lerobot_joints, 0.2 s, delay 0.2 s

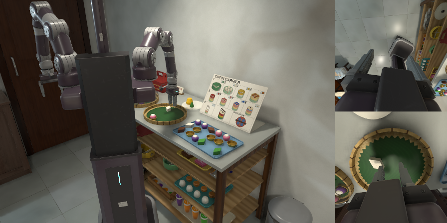R joints 32 57 34 73 1 16 32, 402 -398 80, 0 0 -100, -90 -44 0, 42. L joints 35 17 30 114 0 19 -20, 314 365 269, -1 0 -100, 27 -96 0, 94. Torso joints 881. Base. Camera -1199 -86 790, 89 -15 -43, -18 -98 -3
{"right_j1.pos": 31.7, "right_j2.pos": 56.7, "right_j3.pos": 34.4, "right_j4.pos": 72.6, "right_j5.pos": 0.7, "right_j6.pos": 16.3, "right_j7.pos": 31.7, "right_grip.pos": 45, "left_j1.pos": 34.9, "left_j2.pos": 17.2, "left_j3.pos": 30.2, "left_j4.pos": 113.6, "left_j5.pos": 0.1, "left_j6.pos": 19.2, "left_j7.pos": -19.6, "left_grip.pos": 100, "t1.pos": 880.9, "forward.pos": 0.0, "left.pos": 0.0, "turn_left.pos": 0.0}

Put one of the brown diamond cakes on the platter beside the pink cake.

{"right_j1.pos": 45.4, "right_j2.pos": 51.2, "right_j3.pos": 38.8, "right_j4.pos": 79.9, "right_j5.pos": 0.2, "right_j6.pos": 10.6, "right_j7.pos": 35.0, "right_grip.pos": 45, "left_j1.pos": 34.9, "left_j2.pos": 17.3, "left_j3.pos": 30.1, "left_j4.pos": 113.6, "left_j5.pos": 0.1, "left_j6.pos": 19.3, "left_j7.pos": -19.5, "left_grip.pos": 100, "t1.pos": 880.9, "forward.pos": 0.0, "left.pos": 0.0, "turn_left.pos": 0.0}
